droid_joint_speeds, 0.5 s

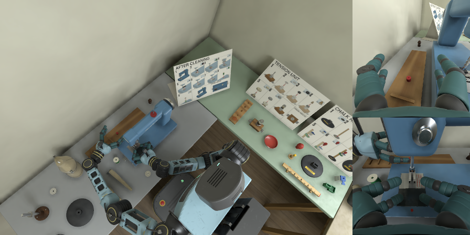R joints 6 -1 -55 110 136 75 -38, 472 38 90, 88 2 -48, 2 -100 0, 30, tips 19 -23 109, 19 23 109, -19 23 109, -19 -23 109. L joints 49 21 -47 40 135 -62 -12, 636 74 87, 28 -95 -14, -96 -28 0, 105, tips 19 60 132, 19 -62 132, -19 -61 132, -19 61 132. Torso joints 680. Base. Camera 207 194 1290, 19 -35 -92, -72 -68 12

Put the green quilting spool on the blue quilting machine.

[-0.17, 0.27, -0.24, 0.26, 0.31, -0.18, -0.24, 0.71, 0.000, 0.000, 0.000, 0.000, 0.000, 0.000, 0.000, 0.000, 0.000, 0.000, 0.000, 0.000, -0.13, 0.87, -0.36, 1.33, -0.41, 0.88, 1.02, 0.40, 0.000, -0.031, 0.000, 0.000, 0.027, 0.000, 0.000, 0.029, 0.000, 0.000, -0.029, -0.001, 0.000, 0.000, 0.000, 0.000]
